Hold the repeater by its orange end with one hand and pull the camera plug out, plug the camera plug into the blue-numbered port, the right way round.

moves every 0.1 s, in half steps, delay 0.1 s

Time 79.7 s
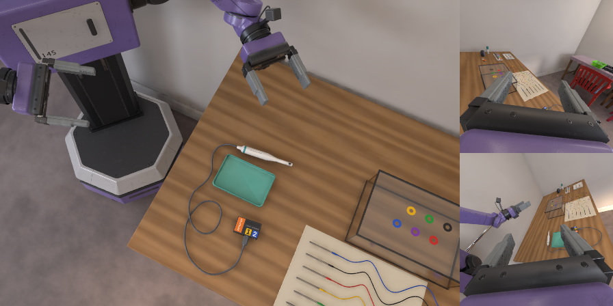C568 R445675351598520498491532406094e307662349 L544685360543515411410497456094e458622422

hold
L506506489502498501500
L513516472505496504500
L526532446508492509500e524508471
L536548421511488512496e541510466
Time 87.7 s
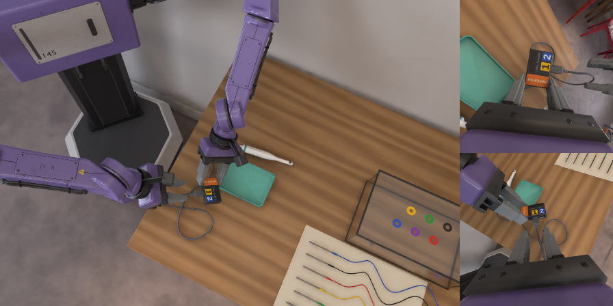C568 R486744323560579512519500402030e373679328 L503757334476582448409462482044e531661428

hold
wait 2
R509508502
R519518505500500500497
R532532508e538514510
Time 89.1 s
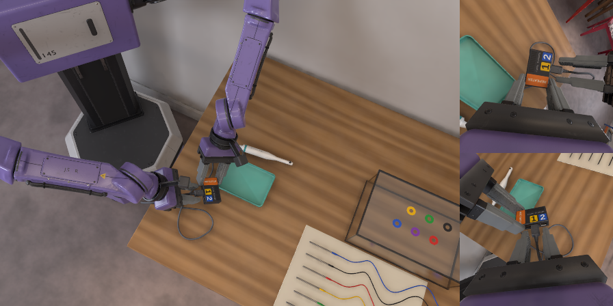C568 R494754325561578512518500402027e382685331 L502757334476582448409463483044e532661428

hold
hold
R500500500500500500473
hold
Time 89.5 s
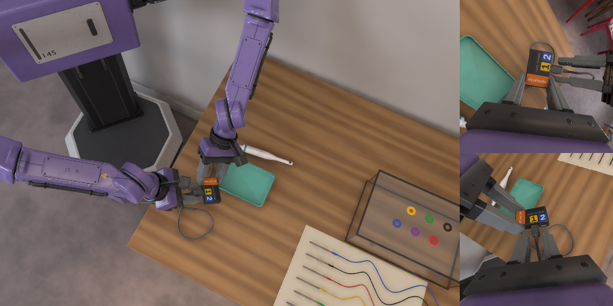C568 R494754325561579512518500402027e382685331 L502757334476582448409463483044e532661428

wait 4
R496498499
R491496498
R486494499
R481492498
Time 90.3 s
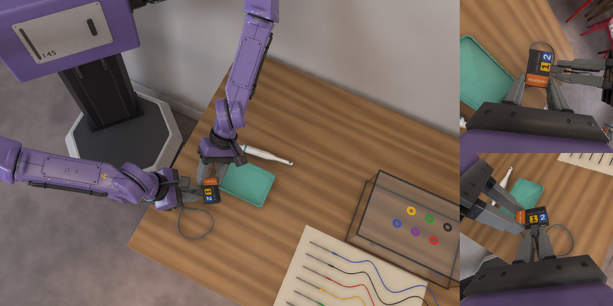C568 R494754325561579512519500402015e381685331 L502757334476582448409463483044e532661428

R478490495
R474488494
R472488493
R477490494
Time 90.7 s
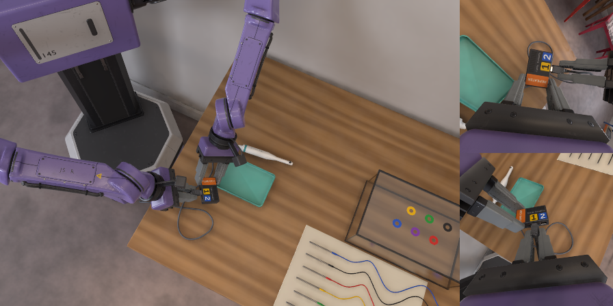C568 R491753324561578512518500402015e379684330 L502757334475582448409462484044e532662428

R485494493
R493496489
R501498483
R508500478
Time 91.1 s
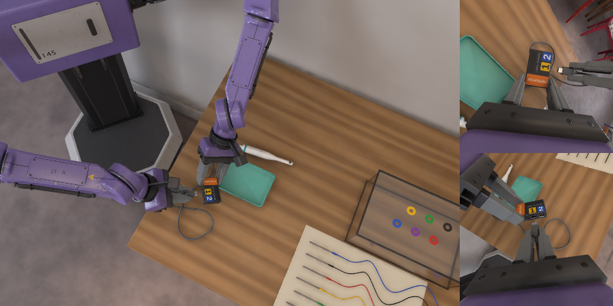C568 R488752323561579512519500402015e376683329 L502757334476582448409463483044e532661428

R512504479
R517506483
R518506491
R517506498
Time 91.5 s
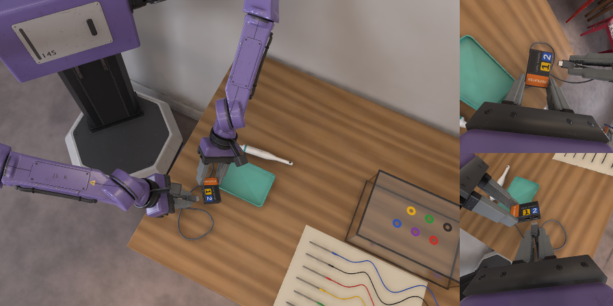C568 R490752320561579512519501402015e378685329 L502757334476582448409463483044e532661428

R513504500
R509502502
hold
hold
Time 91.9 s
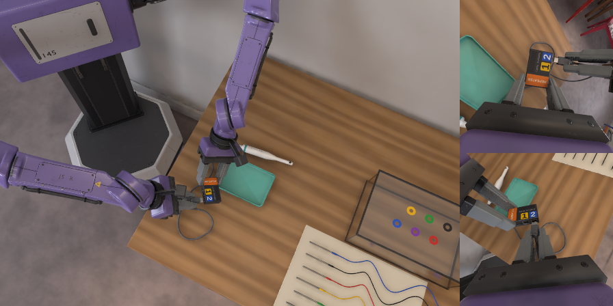C568 R492753319561579512519500402015e380686330 L502757334476582448409463483044e532661428

R500500500
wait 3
R501500498
R503502500
R507502501
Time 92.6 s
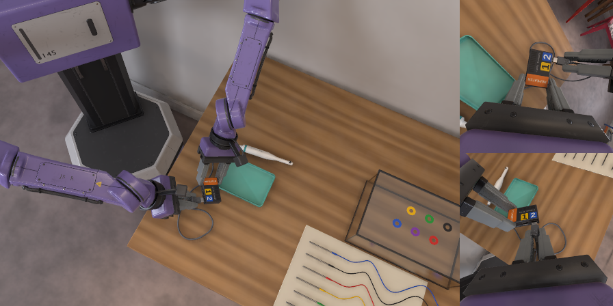C568 R493753319561579512519500402015e380687330 L502757334476582448409463483044e532661428

R509504502
R509504502
R510504503
R510504503501500498500
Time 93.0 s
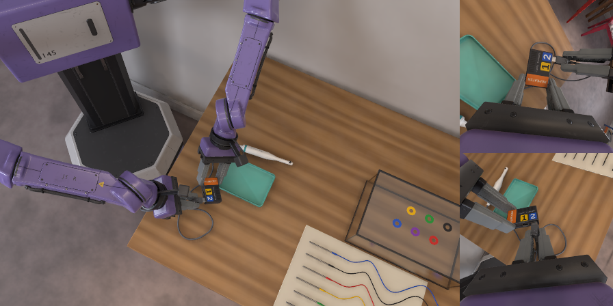C568 R494754319561579512518500402015e382687331 L503757334477582448409463482044e531661428

hold
hold
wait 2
R507504503
R510506503501498498500
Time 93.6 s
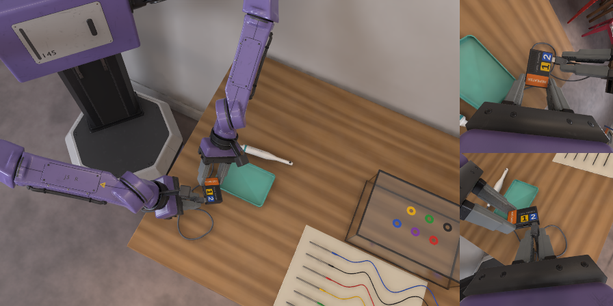C568 R495754320561578512518501402015e382688331 L503757334477583448409463481044e531660427

R515508504501496498500
R517508504
R517508504500496497500
R519508505
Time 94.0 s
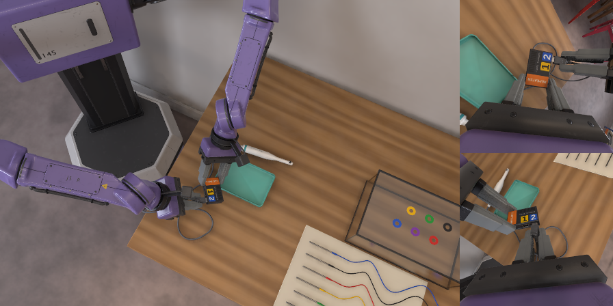C568 R496755320561578514520502402015e384689331 L504757334478583449409463480044e531660427

R516506505501498496500
R513506506501498498500
hold
hold
